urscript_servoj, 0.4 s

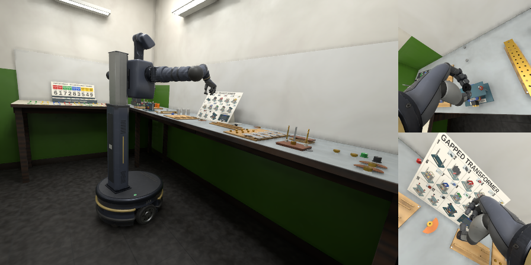R joints 94 89 -78 124 74 -76 44, 457 -393 1038, 0 0 -100, 99 -14 0, 14, tips 18 26 106, 17 67 108, 7 43 74, -10 40 66, -22 39 59. L joints 50 89 -33 124 73 -77 44, 454 395 1036, 0 0 -100, -99 -14 0, 18, tips 15 -30 124, 23 -63 125, 7 -63 124, -10 -43 56, -22 -42 51. Torso joints 653. Base. Camera -765 -1327 1025, 76 62 -19, 65 -76 8
servoj([1.6371, 1.5521, -1.3599, 2.1609, 1.2841, -1.3251, 0.7663]) # right
rq_move(218) # right
set_thumb([0.018, 0.026, 0.106]) # right
set_index([0.017, 0.067, 0.108]) # right
set_middle([0.007, 0.043, 0.074]) # right
set_ring([-0.010, 0.040, 0.066]) # right
set_little([-0.022, 0.039, 0.059]) # right
servoj([0.8648, 1.5538, -0.5839, 2.1683, 1.2778, -1.3385, 0.7714]) # left
rq_move(207) # left
set_thumb([0.015, -0.030, 0.124]) # left
set_index([0.023, -0.063, 0.125]) # left
set_middle([0.007, -0.063, 0.124]) # left
set_ring([-0.010, -0.043, 0.056]) # left
set_little([-0.022, -0.042, 0.051]) # left
set_torso([0.653])
set_base([0.000, 0.000, 0.0000])

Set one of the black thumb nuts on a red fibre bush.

servoj([1.6361, 1.5568, -1.3595, 2.1598, 1.2859, -1.3215, 0.7616]) # right
rq_move(219) # right
set_index([0.018, 0.066, 0.108]) # right
set_middle([0.007, 0.043, 0.075]) # right
set_little([-0.021, 0.039, 0.059]) # right
servoj([0.8680, 1.5472, -0.5812, 2.1697, 1.2750, -1.3482, 0.7739]) # left
rq_move(248) # left
set_thumb([0.016, -0.043, 0.120]) # left
set_index([0.022, -0.056, 0.123]) # left
set_middle([0.007, -0.057, 0.122]) # left
set_little([-0.021, -0.042, 0.051]) # left
set_base([0.000, 0.000, 0.0791])
